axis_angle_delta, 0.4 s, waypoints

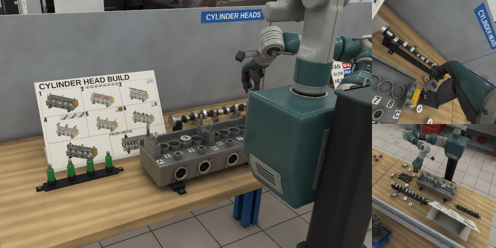R 470 -197 232, -1 -17 -99, 99 -12 1, 27, tips 16 24 125, 24 66 126, 6 66 125, -10 42 56, -22 42 51. Base. Camera -462 587 640, 79 -44 -42, -48 -88 3

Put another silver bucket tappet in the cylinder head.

position: -2.3 4.1 -6.0; rotation: 0.24 0.57 0.78 0.6; gripper: 1.2; thumb: 0.2 2.7 -0.9; index: -0.2 -1.6 -0.5; middle: 0.0 -1.3 -0.5; ring: 0.0 0.0 0.0; little: 0.1 -0.1 0.1
